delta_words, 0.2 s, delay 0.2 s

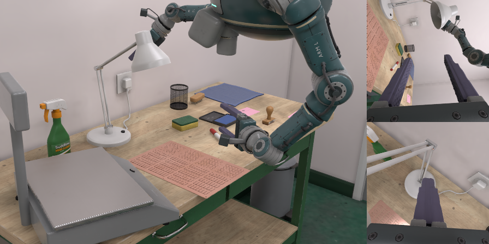R -174 474 1779, -68 73 8, 10 -2 99, 0. L 127 516 1296, -40 0 92, 1 -100 1, 60. Camera 1648, 1 38 93, 100 -3 0

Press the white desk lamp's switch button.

R left 5 down 2 tipaway 0 L right 2 down 1 away 5 tipaway 1 tipright 1
